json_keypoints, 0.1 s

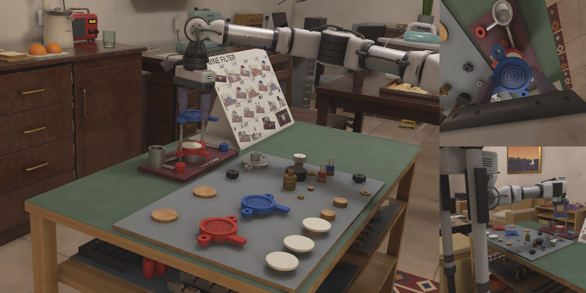R 905 76 146, 0 0 -100, 97 -25 0, 75. Base. Camera 153 1233 497, 47 -83 -31, -86 -51 6
{"arm": {"points": [905.2, 75.9, 265.7, 859.4, 87.7, 145.6, 951.5, 63.8, 145.8]}, "base": [0.0, 0.0, 0.000]}

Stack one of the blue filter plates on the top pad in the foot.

{"arm": {"points": [905.2, 75.9, 258.2, 861.4, 87.2, 138.1, 949.6, 64.3, 138.4]}}
